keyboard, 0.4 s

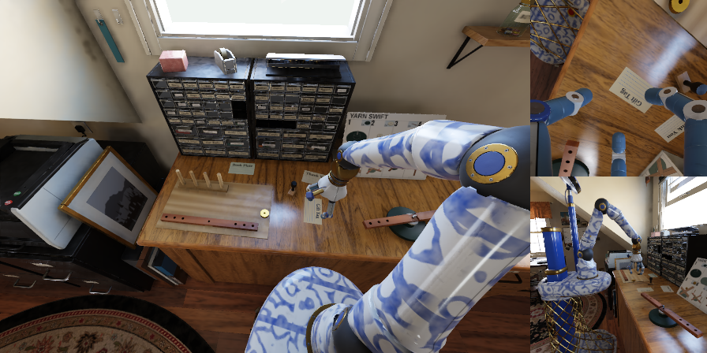R 201 626 380, -9 100 3, 5 -2 100, 70, tips 0 -43 145, 37 22 146, -37 22 145. Base. Camera 785, 0 78 63, 100 0 0

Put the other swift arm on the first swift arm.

> a94 f4 s1 k1 e1 l1 x1
